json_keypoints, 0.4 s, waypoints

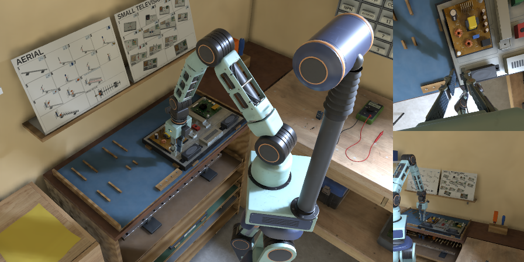R 402 -238 93, 8 -5 -100, -55 -83 0, 19. Base. Camera 173 936 1299, 9 -73 -68, -99 -14 1
{"arm": {"points": [392.3, -231.3, 212.0, 412.6, -221.4, 92.6, 390.9, -254.1, 92.6]}, "base": [0.0, 0.0, 0.000]}

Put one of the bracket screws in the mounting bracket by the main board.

{"arm": {"points": [413.2, -148.3, 201.6, 424.9, -132.3, 81.6, 403.1, -165.0, 81.6]}, "base": [0.0, 0.1, 0.000]}
